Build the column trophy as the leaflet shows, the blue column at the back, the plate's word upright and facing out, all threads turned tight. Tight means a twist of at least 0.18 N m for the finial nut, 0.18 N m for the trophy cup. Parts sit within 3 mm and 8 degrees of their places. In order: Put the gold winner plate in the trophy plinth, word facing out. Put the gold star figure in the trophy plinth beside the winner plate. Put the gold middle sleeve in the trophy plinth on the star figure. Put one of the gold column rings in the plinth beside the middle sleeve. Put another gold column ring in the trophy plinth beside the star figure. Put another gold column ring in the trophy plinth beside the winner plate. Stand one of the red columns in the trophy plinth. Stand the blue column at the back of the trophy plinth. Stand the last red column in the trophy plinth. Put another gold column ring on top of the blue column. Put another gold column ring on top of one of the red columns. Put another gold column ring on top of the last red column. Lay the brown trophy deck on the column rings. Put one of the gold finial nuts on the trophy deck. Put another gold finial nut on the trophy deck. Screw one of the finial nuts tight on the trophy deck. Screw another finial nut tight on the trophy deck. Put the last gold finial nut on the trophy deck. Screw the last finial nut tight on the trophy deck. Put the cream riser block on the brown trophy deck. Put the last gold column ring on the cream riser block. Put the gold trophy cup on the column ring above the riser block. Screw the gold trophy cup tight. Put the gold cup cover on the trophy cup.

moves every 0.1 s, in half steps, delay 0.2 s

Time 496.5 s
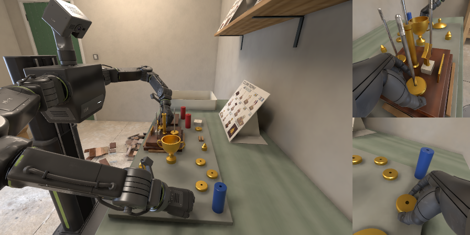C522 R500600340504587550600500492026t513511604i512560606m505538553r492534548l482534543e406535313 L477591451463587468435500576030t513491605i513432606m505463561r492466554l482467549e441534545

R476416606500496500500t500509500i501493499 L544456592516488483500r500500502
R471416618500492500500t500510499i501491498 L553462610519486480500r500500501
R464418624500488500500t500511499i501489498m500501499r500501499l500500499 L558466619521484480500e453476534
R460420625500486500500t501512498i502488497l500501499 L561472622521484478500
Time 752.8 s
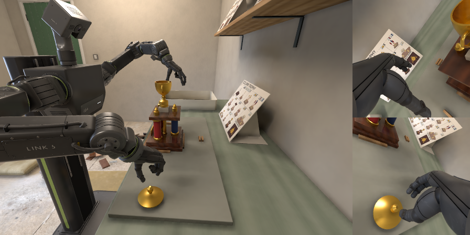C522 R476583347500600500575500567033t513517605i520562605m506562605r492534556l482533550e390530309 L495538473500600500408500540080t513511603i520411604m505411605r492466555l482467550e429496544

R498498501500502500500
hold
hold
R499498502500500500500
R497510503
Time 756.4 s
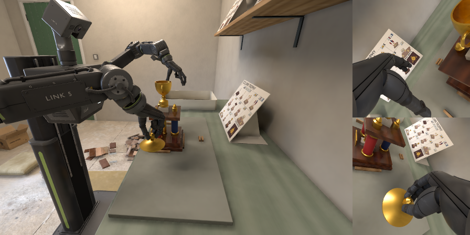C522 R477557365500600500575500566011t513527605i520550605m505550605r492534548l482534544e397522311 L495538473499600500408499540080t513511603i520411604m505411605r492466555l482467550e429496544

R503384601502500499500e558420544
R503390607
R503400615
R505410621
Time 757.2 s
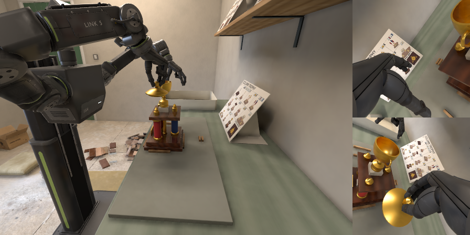C522 R479523397500600500575500566011t513527605i520550605m505550605r492535547l482535543e416498326 L495538473500600500408500540080t513511603i520411604m505411605r492466555l482467550e429496544

R507478645e556446603
R507490639e551456602
R506498619e543468588
R502502591e531480568
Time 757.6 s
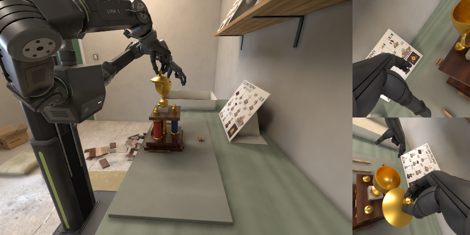C522 R481516419500600500575500566011t513527605i520550605m505550605r492535547l482535543e425488341 L495538474500600500408500540080t513511603i520411604m505411605r492466555l482467550e429496544

R500502558e521488544
R500502529
R499500511
hold
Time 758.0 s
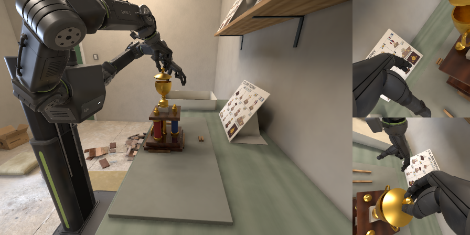C522 R481516436500600500575500566011t513527605i520550605m505550605r492535547l482535543e430483353 L495538474499600500408500540080t513511603i520411604m505411605r492466555l482467550e428496544

hold
R498498499502500499500
hold
hold
R497508497
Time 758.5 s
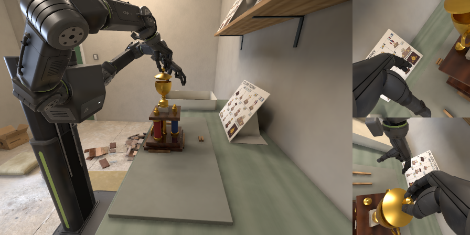C522 R482517437501600501575499566011t513527605i520550605m505550605r492535547l482535543e431483354 L495538474499600500408500540080t513511603i520411604m505411605r492466555l482467550e428496544

R496518495498498501500
R496520495
R497518497
R497512497
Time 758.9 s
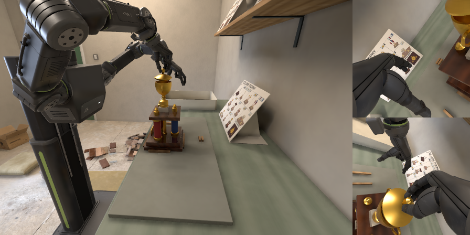C522 R482518437501600501575499566011t513527605i520550605m505550605r492535547l482535543e431484354 L495538474500600500408500540080t513511603i520411604m505411605r492466555l482467550e428496544

R498510499
R498508499
R498506499
hold
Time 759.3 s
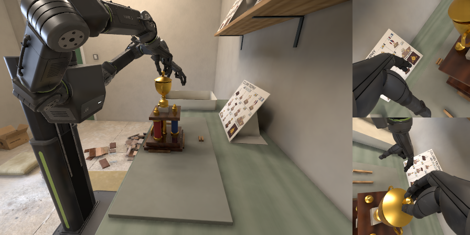C522 R482520437501600500575499567011t513527605i520550605m505550605r492535547l482535543e431484353 L495538474499600500408500540080t513511603i520411604m505411605r492466555l482467550e428496544

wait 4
R497498497
R496500495
hold
hold
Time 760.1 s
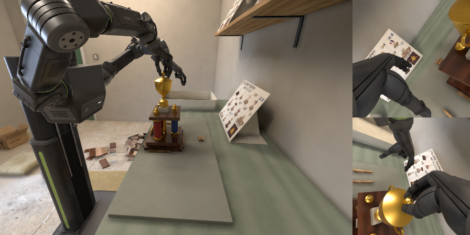C522 R482521437501600500575499567011t513527605i520550605m505550605r492535547l482535543e432485353 L495538474500600500408500540080t513511603i520411604m505411605r492466555l482467550e428496544

hold
R498498499
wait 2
R498502499
R498504499t501512496i499494498m500494497r500501500
Rt500504499i500498499m500498499
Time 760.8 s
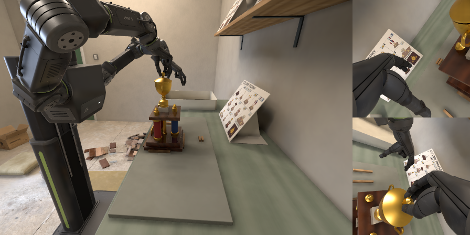C522 R481521436501600500575499567011t513527605i520550605m505550605r492535547l482535543e432485352 L495538474500600500408500540080t513511603i520411604m505411605r492466555l482467550e428496544

R498502499500502500500t500499500i500501500m500501500r500499500
Rt500499500i500501500m500501500r500499500
Rt500498500i500502500m500502500
Rt500498500i500502500m500502500
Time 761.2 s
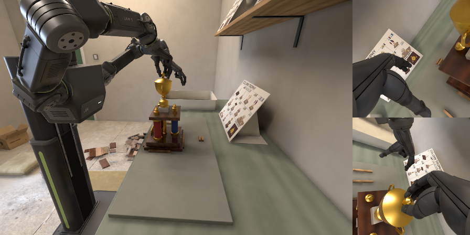C522 R482522436501600500575499566014t512525605i520551605m505552606r492535547l482535543e432485352 L495538474500600500408500540080t513511603i520411604m505411605r492466555l482467550e428496544

Rt500495500i500506500m500506500r500500501l500499501
Rt500494500i500507500m500507500r500498502
Rt500496500r500499505l500498504
Rl500499503
R498496499r500500503l501499505
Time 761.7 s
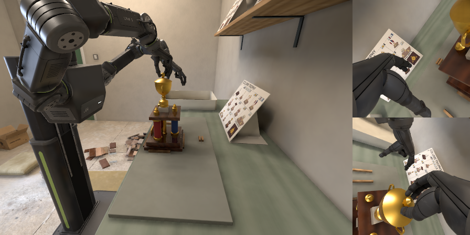C522 R482522436501600500575499566025t512521605i520557605m505558606r492534548l482534543e432485353 L495538474499600500408500540080t513511603i520411604m505411605r492466555l482467550e428496544

R498488499r500500502
R498476499
R496462495r500500502l500500501
R495452489l500500501e488486503
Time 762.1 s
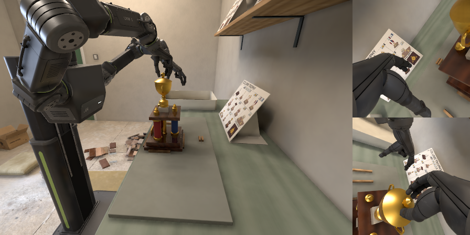C522 R482522436501600500575499566029t512519605i520559605m505560606r492534553l482533549e432485353 L495538474500600500408500540080t513511603i520411604m505411605r492466555l482467550e428496544

R495456474
R495468458
R493480429
R490488403
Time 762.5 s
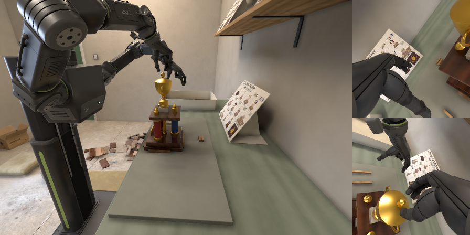C522 R481516435501600500575499566029t512519605i520559605m505560606r492533555l482533550e430483353 L495538474499600500408500540080t513511603i520411604m505411605r492466555l482467550e428496544

R488492381r500500501e459532418
R486494369e451538414
R487498363e448542417
R487504364e449548421
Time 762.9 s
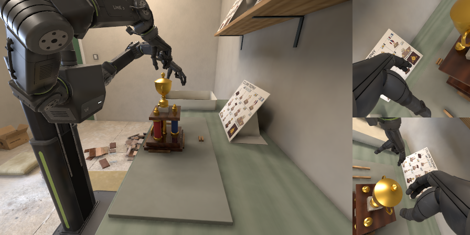C522 R481513423501600501575499566029t512519605i520559605m505560606r492533555l482533550e426486343 L495538474499600500408500540080t513511603i520411604m505411605r492466555l482467550e428496544

R489510372e452550430
R491516384e457546441
R494516410 L498500501
R495512437
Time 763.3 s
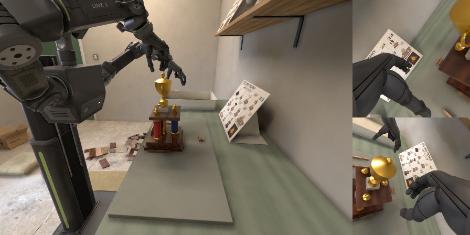C522 R479513402501600501575499566029t512519605i520559605m505560606r492533556l482533550e417493330 L495538474500600500408500540080t513511603i520411604m505411605r492466555l482467550e428496544

R494506464498500501500
hold
R496500495
hold
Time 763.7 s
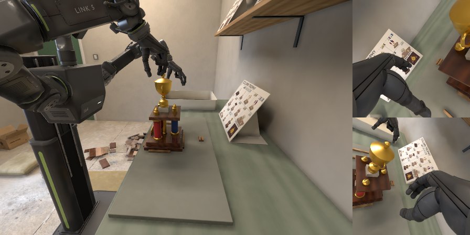C522 R479515390501600501575499566029t512519605i520559605m505560606r492533556l482533550e412498324 L495538473500600500408500540080t513511603i520411604m505411605r492466555l482467550e428496544

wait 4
R499498502
hold
hold
R498500501
hold
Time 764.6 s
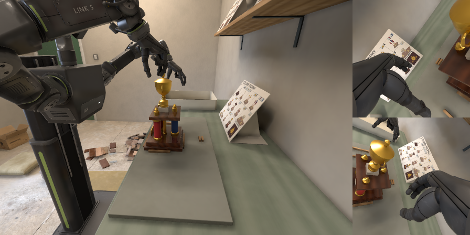C522 R479516389501600500575500566029t512519605i520559605m505560606r492533556l482533550e412498324 L495538474500600500408500540080t513511603i520411604m505411605r492466555l482467550e428496544

hold
hold
hold
hold
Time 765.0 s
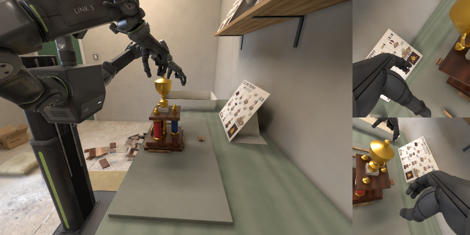C522 R479516389501600500575500566029t512519605i520559605m505560606r492533556l482533550e412499324 L495538474500600500408500540080t513511603i520411604m505411605r492466555l482467550e428496544

hold
hold
hold
hold
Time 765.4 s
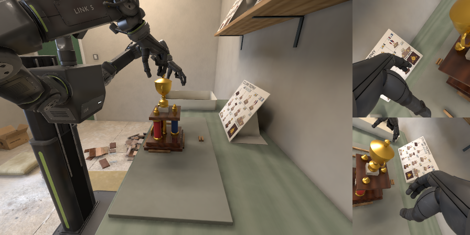C522 R479516389501600500575500566029t512519605i520559605m505560606r492533556l482533550e412499324 L495538474500600500408500540080t513511603i520411604m505411605r492466555l482467550e428496544

done
